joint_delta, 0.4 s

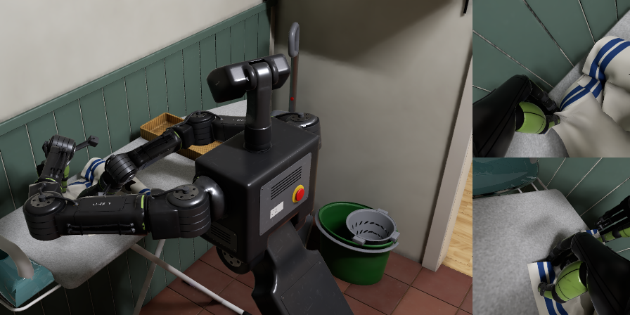R joints 79 -13 -89 80 45 -75 69, 434 230 895, 0 1 -100, 88 47 0, 36, tips 15 20 125, 21 70 125, 4 73 126, -13 71 121, -28 72 109. L joints 87 45 -89 89 65 -60 42, 605 208 930, 0 -1 -100, -99 16 0, 0, tips 14 -38 125, 21 -52 126, 4 -50 126, -13 -47 122, -27 -49 109. Torso joints 386. Base. Camera -701 904 1947, 55 -63 -55, -75 -66 0

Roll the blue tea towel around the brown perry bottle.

R497502498497497501502483t500509499i500491500m500491500r500492500l500492500 L500499500498501500499501t502482494i499509496m501506497r500500500l500500500 B500500500
